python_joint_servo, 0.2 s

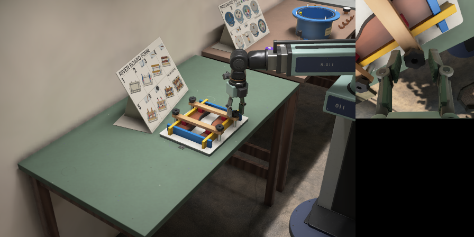R joints 61 86 16 16 0 -86 -123, 286 -431 85, 0 0 -100, -88 48 0, 42. Torso joints 655. Base. Camera 1603 273 994, -67 -51 -54, -60 80 -1
arm.servo_j([1.070, 1.505, 0.016, 0.016, -0.002, -1.503, -2.139])
arm.gripper.move(0.042)
torso.move(0.655)
base.move(0.000, 0.000, 0.000)

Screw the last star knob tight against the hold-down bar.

arm.servo_j([1.070, 1.505, 0.016, 0.016, -0.002, -1.503, -2.286])
